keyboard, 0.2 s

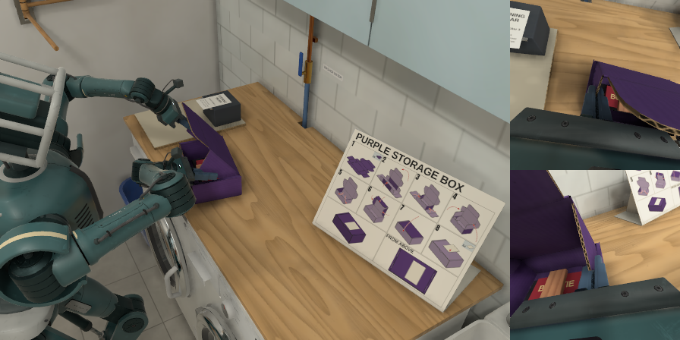R -127 887 1123, 90 30 30, 32 0 -95, 2. L -206 842 1317, 63 75 20, 31 -1 -95, 2. Base. Camera 980, 0 61 79, 100 0 0

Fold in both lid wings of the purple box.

R> x2 L> d1 z18
